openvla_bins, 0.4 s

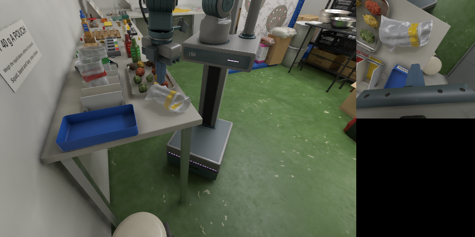R -56 -128 529, -7 71 70, 78 48 -40, 0. Base. Camera 1236, 0 -75 -66

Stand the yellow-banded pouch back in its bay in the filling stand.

151 139 129 171 100 103 0 128 128 128
